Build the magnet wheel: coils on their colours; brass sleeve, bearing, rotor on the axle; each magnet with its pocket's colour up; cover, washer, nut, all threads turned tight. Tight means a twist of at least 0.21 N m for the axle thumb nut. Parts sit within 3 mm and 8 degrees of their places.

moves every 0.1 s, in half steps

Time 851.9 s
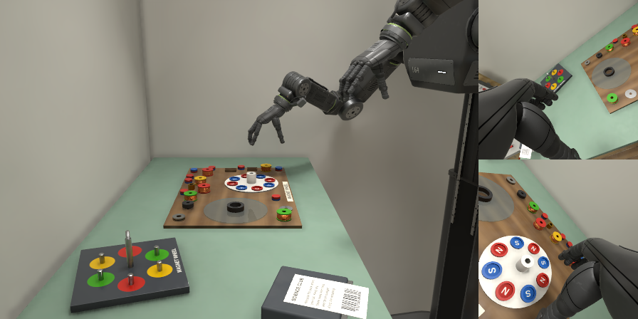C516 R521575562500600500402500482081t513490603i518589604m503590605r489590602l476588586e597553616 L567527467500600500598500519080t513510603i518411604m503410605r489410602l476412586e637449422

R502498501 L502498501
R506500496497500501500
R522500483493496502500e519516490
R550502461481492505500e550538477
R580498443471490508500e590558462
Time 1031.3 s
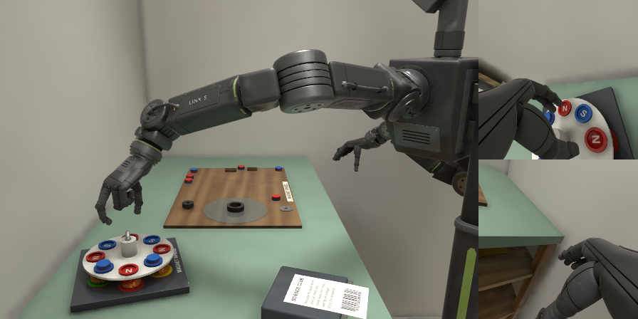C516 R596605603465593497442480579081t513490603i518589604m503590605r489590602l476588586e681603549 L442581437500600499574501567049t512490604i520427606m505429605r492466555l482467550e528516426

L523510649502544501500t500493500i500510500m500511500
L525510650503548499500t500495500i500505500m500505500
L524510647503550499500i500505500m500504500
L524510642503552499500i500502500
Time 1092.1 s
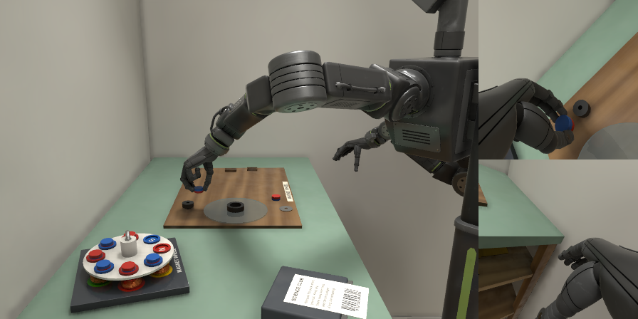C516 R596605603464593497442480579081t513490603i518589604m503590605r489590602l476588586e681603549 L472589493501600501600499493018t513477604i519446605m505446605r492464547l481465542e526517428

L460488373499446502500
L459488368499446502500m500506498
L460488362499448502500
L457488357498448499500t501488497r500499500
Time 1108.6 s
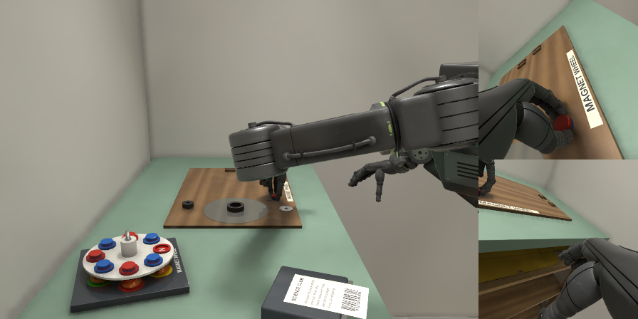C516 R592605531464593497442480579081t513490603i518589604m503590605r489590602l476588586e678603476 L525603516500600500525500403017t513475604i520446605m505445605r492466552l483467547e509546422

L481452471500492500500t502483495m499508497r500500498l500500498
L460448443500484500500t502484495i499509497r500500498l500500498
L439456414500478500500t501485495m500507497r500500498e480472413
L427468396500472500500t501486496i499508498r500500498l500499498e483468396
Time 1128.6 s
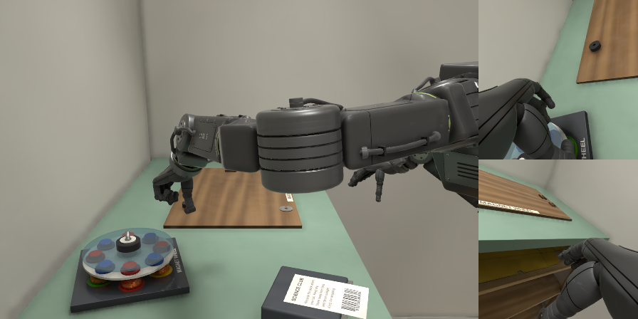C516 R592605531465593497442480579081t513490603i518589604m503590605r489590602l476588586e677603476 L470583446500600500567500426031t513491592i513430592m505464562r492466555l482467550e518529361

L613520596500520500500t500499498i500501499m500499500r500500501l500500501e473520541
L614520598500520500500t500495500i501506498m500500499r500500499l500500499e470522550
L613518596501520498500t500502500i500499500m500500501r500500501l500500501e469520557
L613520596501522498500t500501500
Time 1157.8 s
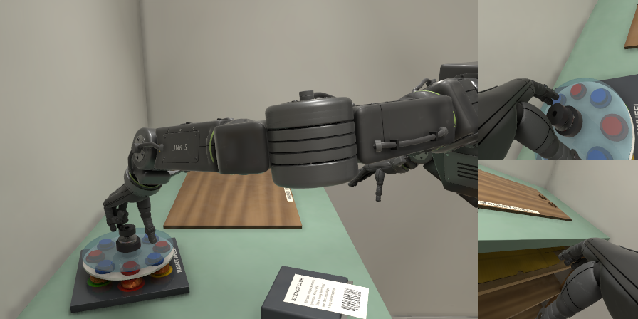C516 R592605531465593497442480579081t513490603i518589604m503590605r489590602l476588586e677603476 L450585423500600500583500444080t513510603i520411604m505411605r492466555l482467549e521526357

L513496494499488502500
L514496492499488502500
L515498495500488500500
L525498503
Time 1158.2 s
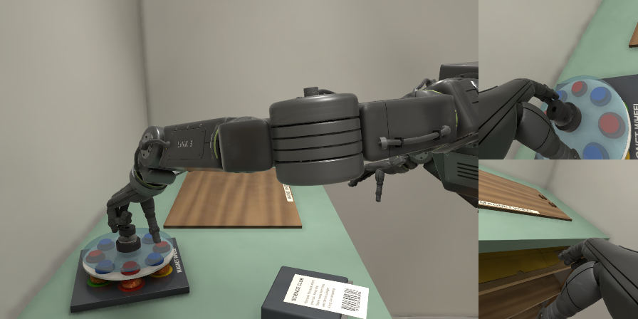C516 R592605531465593497442480579081t513490603i518589604m503590605r489590602l476588586e677603476 L452585421500600500587500450080t513511603i520411604m505411605r492466556l482467550e522525355

L534500513
L543498517
L544498515
L545498505e513494484
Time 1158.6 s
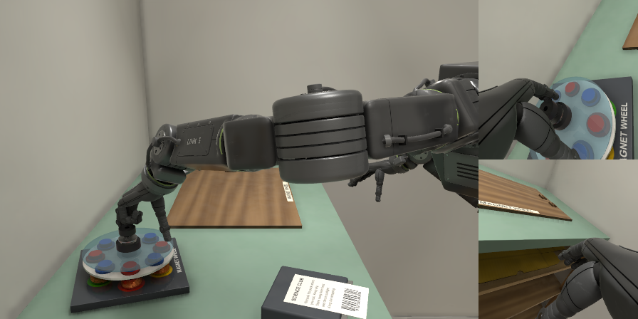C516 R592605531465593497442480579081t513490603i518589604m503590605r489590602l476588586e677603476 L457585423500600500588500452080t513511603i520411604m505405604r492466556l482467550e523524354

L543498493500500500500m501506501e519492479
L536498480m500508502e522490476
L526498467m499509502
L512498458m498509502
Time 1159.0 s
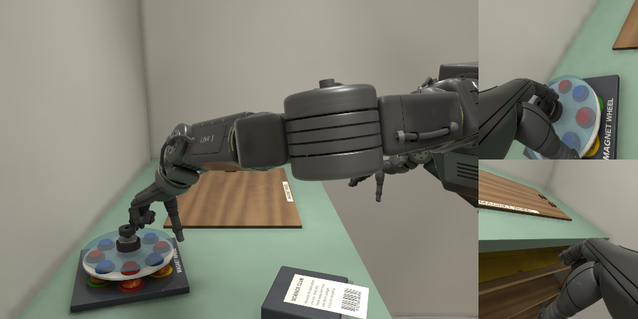C516 R592605531465593497442480579081t513490603i518589604m503590605r489590602l476588586e678603476 L462585422500600500587500451080t513511603i520411604m508408605r492466556l482467550e526522351

L500498451m497508501
L487500452
L474502456m496500500
L466502467m497497500
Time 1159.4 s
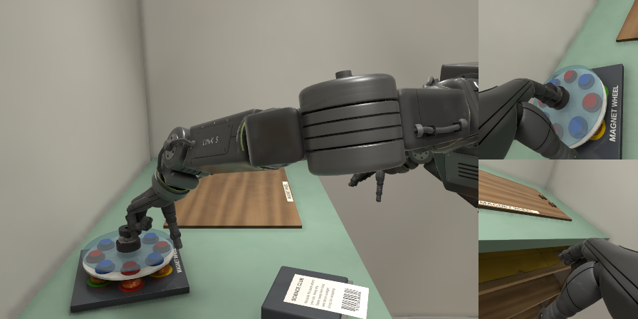C516 R592605531464593497442480579081t513490603i518589604m503590605r489590602l476588586e677603476 L461585415500600500587500452080t513511603i520412604m505416606r492466556l482467550e529520349

L463498479m499495500
L462498494i499497499m501496499
L463498507
L470498522i499493498m501498500
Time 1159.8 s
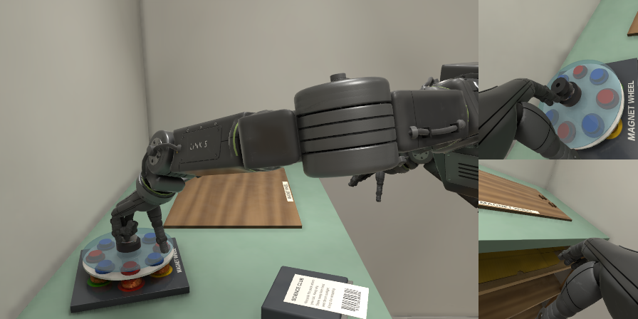C516 R592605530464593497442480579081t513490603i518589604m503590605r489590602l476588586e677603476 L456585413500600500588500452080t513511603i519417606m505411605r492466556l482467550e527521350

L478498534i501492497m500499500
L491498544i502491497
L504496549i503492497
L519496550i505496499
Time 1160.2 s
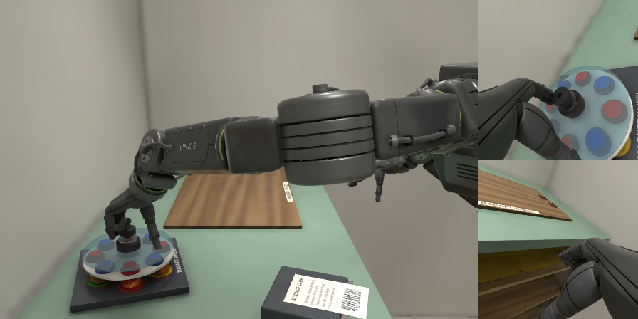C516 R592605530465593497441480579081t513490603i518589604m503590605r489590602l476588586e677603476 L452585417501600500588500453080t513511603i517407602m505410605r492466556l482467550e524524353

L530496544i505502501
L537498532i503505502
L541498521i500504502
L543498506i499502501m502505501
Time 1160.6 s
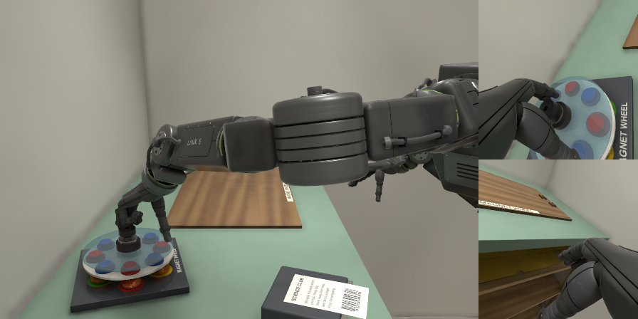C516 R592605531465593497442480579081t513490603i518589604m503590605r489590602l476588586e677603476 L457585423500600500588500452080t513511603i521410604m504405604r492466556l482467550e523524354

L543498493
L536498480m501509502
L526498467m500510502
L512498458m498510502
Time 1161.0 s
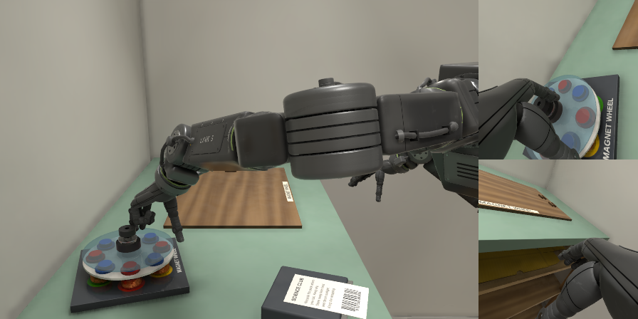C516 R592605531464593497442480579081t513490603i518589604m503590605r489590602l476588586e678603476 L462585422500600500587500451080t513511603i520413605m508409605r492466556l482467550e526522351

L500498451
L487500452m497504501
L476502456m497500500
L467502468m497498500
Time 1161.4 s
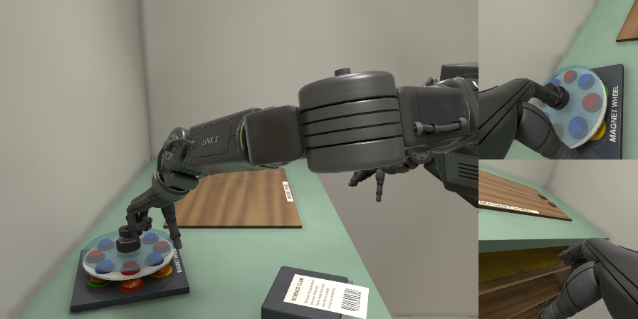C516 R592605531464593497442480579081t513490603i518589604m503590605r489590602l476588586e677603476 L461585415500600500587500451080t513511603i520413605m506416606r492466556l482467550e528520349

L465500480m498496499
L464496494m500495499
L465496508i500494498
L470498521i500492497
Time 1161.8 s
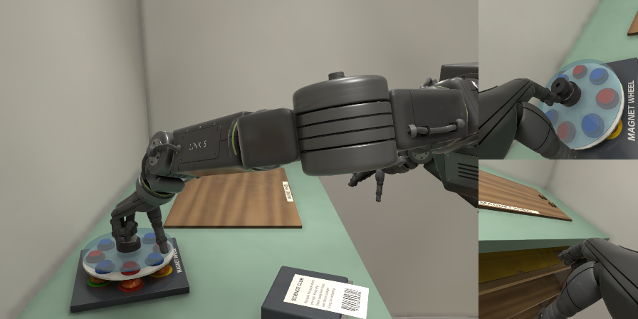C516 R592605531464593497442480579081t513490603i518589604m503590605r489590602l476588586e677603476 L456585413501600500588500452080t513511603i519417606m505411605r492466556l482467550e527521350

L479498532i501490496m500499500
L491498544i502490496
L504496549i503490496
L520498553i505490496
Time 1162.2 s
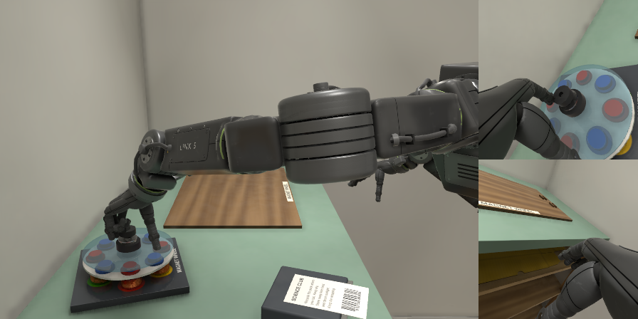C516 R592605530465593497441480579081t513490603i518589604m503590605r489590602l476588586e677603476 L452585417500600500588500453080t513511603i515410603m505410605r492466556l482467550e524524353

L532498549i507495498
L541498538i506499500
L543498521i503501501
L542498503i500503501m501504501
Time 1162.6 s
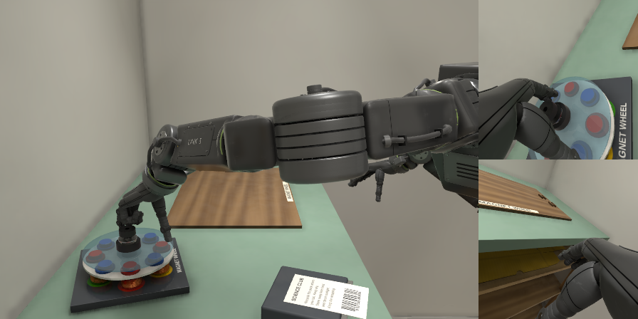C516 R592605531465593497442480579081t513490603i518589604m503590605r489590602l476588586e678603476 L457585424500600500588500452080t513511603i522406602m504406604r492466556l482467550e523524354

L542498493i498504502m501506501
L536498480m500508502
L528498468m499509502e525486473
L515498456m498509502
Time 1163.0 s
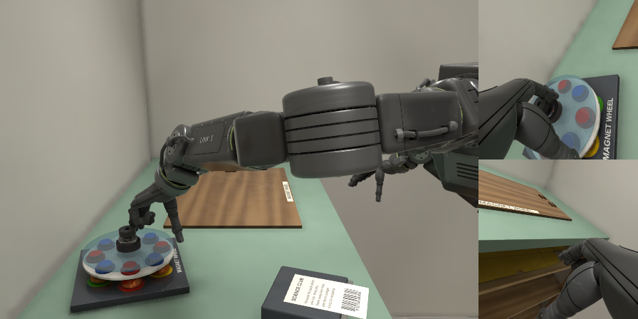C516 R592605531464593497442480579081t513490603i518589604m503590605r489590602l476588586e678603476 L462585422500600500587500451080t513511603i520410604m508408605r492466556l482467550e526522352

L500500451m497508501
L487500452
L474502457m497500500
L466502467m496498500
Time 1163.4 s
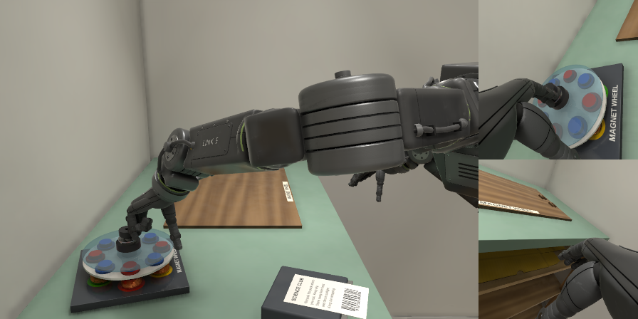C516 R592605531464593497442480579081t513490603i518589604m503590605r489590602l476588586e677603476 L461585415500600500587500451080t513511603i520412605m506416606r492466556l482467550e528520349

L463498479m499496500
L464498492m500495499
L465498508i499495498
L470498522i500492497
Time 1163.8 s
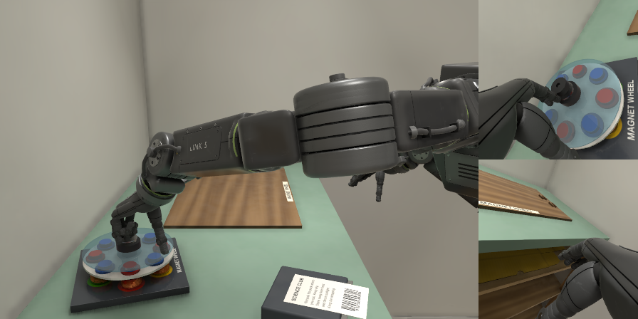C516 R592605530464593497442480579081t513490603i518589604m503590605r489590602l476588586e677603476 L456586413500600500588500452080t513511603i519417606m505411605r492466556l482467550e527521350

L478498534i501491497
L491498544i502490497
L503496548
L507496548i503496498
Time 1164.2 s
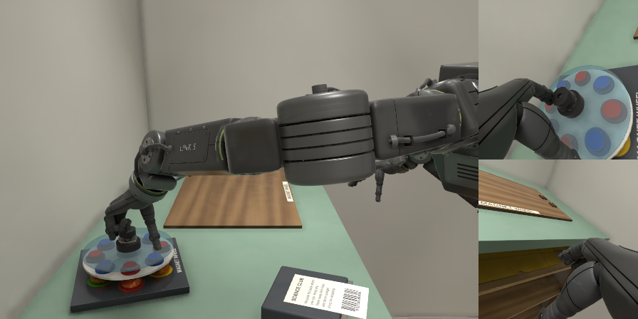C516 R592605530465593497441480579081t513490603i518589604m503590605r489590602l476588586e677603476 L452586418500600500588500453080t513511603i517406602m505410605r492466556l482467550e524524353

L504496540i503501500
L501498526i504502501
Li501502501
Li500502501
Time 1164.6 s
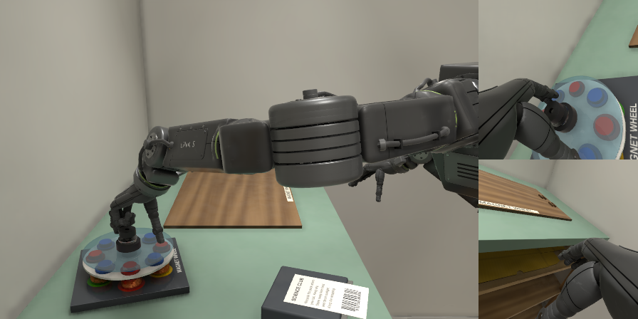C516 R592605531465593497442480579081t513490603i518589604m503590605r489590602l476588586e677603476 L453586423500600500588500452080t513511603i521409603m505410605r492466556l482467550e521526356

hold
hold
L505498493
L507498488
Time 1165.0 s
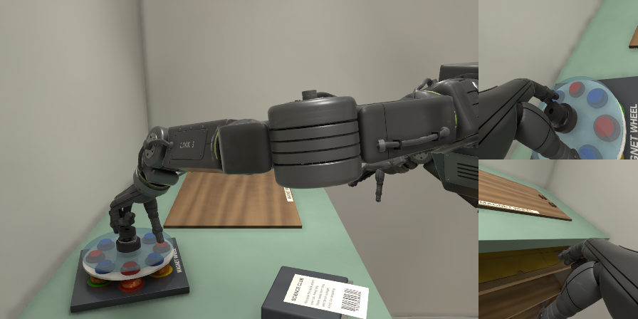C516 R592605531465593497442480579081t513490603i518589604m503590605r489590602l476588586e677603476 L453586423500600500588500452080t513511603i520411604m505410605r492466556l482467550e521526356

L517498496
L529498507
L539498515
L544498513
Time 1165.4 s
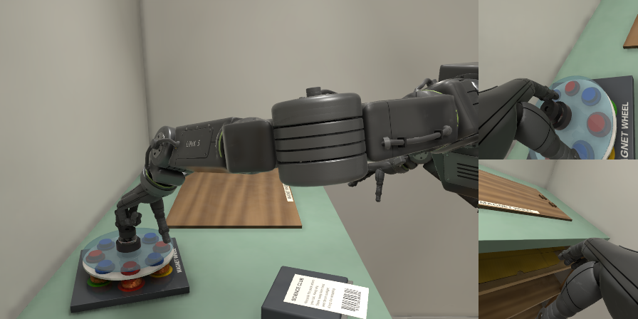C516 R592605531465593497442480579081t513490603i518589604m503590605r489590602l476588586e677603476 L456586423500600500588500452080t513511603i520411604m505406604r492466556l482467550e523525355

L544498502
L542498491m501506502
L535498475m501509502
L525498463m500510503
